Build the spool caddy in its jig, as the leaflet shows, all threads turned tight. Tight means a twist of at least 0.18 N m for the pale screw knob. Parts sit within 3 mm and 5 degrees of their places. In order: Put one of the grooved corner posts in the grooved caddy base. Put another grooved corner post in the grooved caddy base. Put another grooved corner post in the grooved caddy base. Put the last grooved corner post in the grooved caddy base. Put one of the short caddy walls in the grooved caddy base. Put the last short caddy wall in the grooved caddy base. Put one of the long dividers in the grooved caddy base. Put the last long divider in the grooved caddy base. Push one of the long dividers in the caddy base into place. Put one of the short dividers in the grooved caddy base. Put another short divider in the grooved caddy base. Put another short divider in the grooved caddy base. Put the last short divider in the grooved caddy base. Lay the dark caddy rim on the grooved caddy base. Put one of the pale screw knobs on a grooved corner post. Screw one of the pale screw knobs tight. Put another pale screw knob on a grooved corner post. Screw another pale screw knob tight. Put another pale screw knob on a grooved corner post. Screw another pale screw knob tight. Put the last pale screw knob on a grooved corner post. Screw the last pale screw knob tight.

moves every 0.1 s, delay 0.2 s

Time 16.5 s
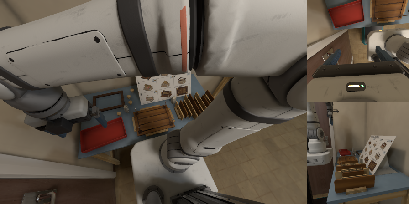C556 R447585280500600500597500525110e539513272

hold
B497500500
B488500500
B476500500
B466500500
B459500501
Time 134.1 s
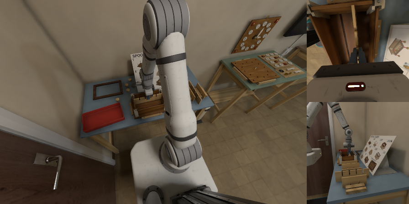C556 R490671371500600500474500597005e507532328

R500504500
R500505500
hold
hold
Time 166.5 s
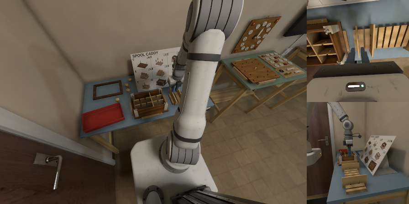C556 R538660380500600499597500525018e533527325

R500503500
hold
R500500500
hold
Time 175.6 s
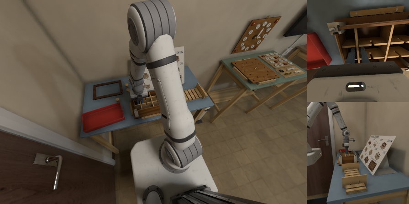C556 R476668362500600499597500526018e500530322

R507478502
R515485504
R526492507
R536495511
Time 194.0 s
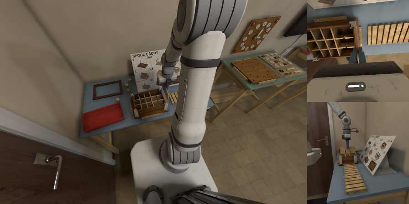C556 R516647373501600499597499526005e523520311

R480505495
R490513497
R496515499
R499513500
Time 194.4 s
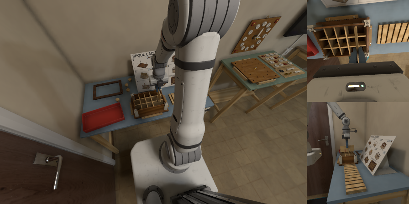C556 R507649370501600499597500526005e520520310

R500508500
hold
hold
hold
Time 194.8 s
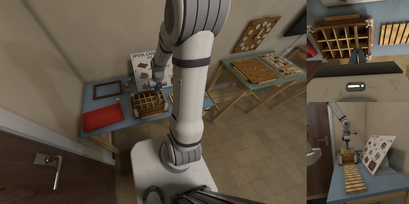C556 R507652370500600499597500526005e519521313

R500501500
R500503500
R500505500
R500505500
R500505500
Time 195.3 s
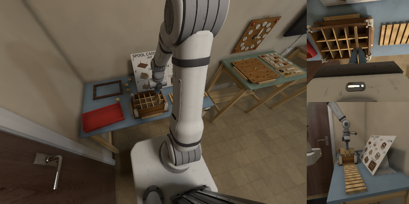C556 R507654370500600499597500526005e519522314

R500506500
R500506500
R500506500
R500505499
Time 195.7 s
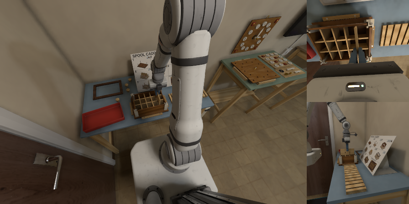C556 R507656370500600499597500526005e518523316

hold
R500500500
hold
hold
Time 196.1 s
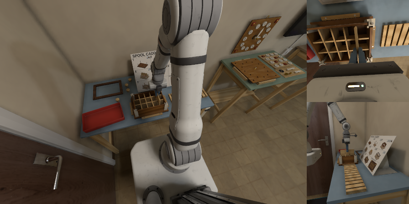C556 R507657370500600499597500526005e518523317

R500505500
R500510500
R500515500
R500515501
R500514500
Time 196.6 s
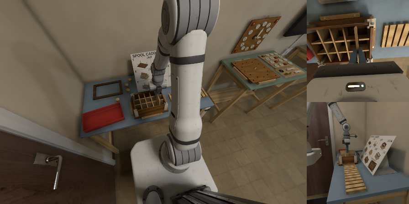C556 R507661370500600499597500526005e518525320

R500512500
R500513499
R500514500
R500515500
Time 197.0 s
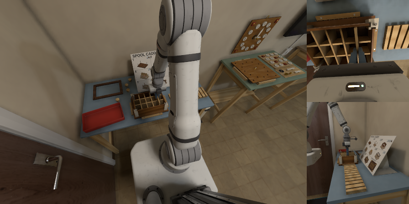C556 R507666370500600499597500526005e517527324

R500513500
R500510500
R500506500
R500503500
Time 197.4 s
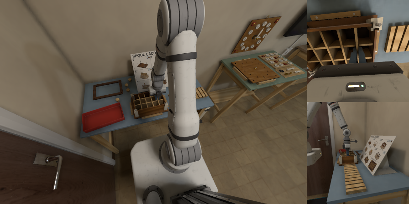C556 R507672370500600499597500526005e516530329

hold
hold
R500500500500500500513
hold
hold
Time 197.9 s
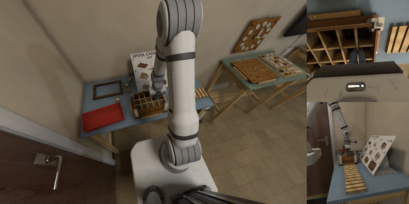C556 R506672370500600499597500526005e516531330

hold
hold
hold
hold
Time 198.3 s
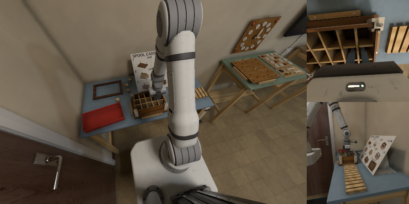C556 R506672370500600499597500526018e516531330

hold
R500491500
R500481500
R500473500
R499473499500499500523
R495479497500497500500
R489487495500494500500
